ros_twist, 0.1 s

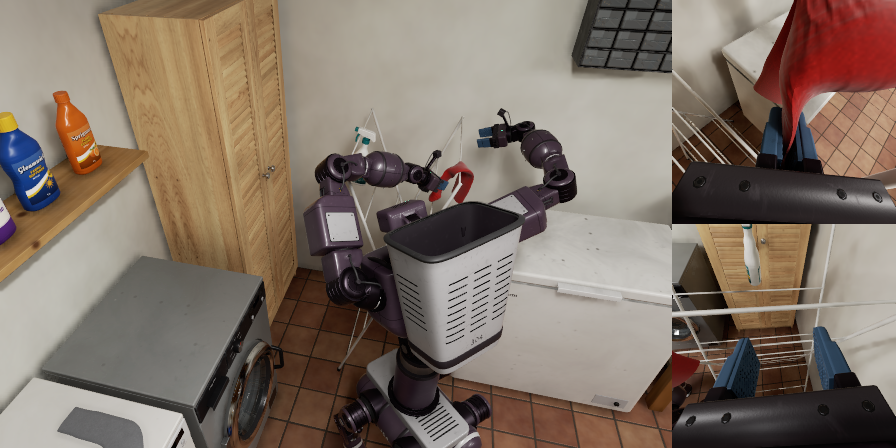R 492 -646 456, 76 56 -33, 63 -74 23, 57. L 404 -369 368, -12 -86 -50, -99 14 0, 8. Camera -647 747 1299, 68 -41 -61, -52 -86 -1

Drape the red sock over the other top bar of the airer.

right_twist: {linear: {x: 0.000, y: 0.000, z: 0.000}, angular: {x: 0.00, y: 0.00, z: 0.00}}
right_gripper: {position: 0.057}
left_twist: {linear: {x: 0.000, y: 0.000, z: 0.000}, angular: {x: 0.00, y: 0.00, z: 0.00}}
left_gripper: {position: 0.005}
